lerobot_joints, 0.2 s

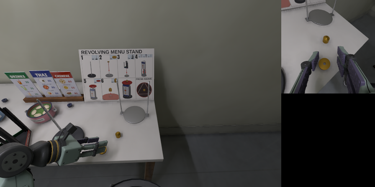R joints -119 43 66 136 74 102 22, 492 139 68, 42 -63 -65, -69 -69 21, 44. Torso joints 615. Base. Camera 239 -8 551, 74 -7 -67, -9 -100 0
{"j1.pos": -118.9, "j2.pos": 43.4, "j3.pos": 65.9, "j4.pos": 136.2, "j5.pos": 73.6, "j6.pos": 102.0, "j7.pos": 21.9, "grip.pos": 36, "t1.pos": 614.7, "forward.pos": 0.0, "left.pos": 0.0, "turn_left.pos": 0.0}

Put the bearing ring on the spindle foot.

{"j1.pos": -115.5, "j2.pos": 39.0, "j3.pos": 61.5, "j4.pos": 136.2, "j5.pos": 75.3, "j6.pos": 106.7, "j7.pos": 20.4, "grip.pos": 36, "t1.pos": 614.9, "forward.pos": 0.0, "left.pos": 0.1, "turn_left.pos": 0.0}
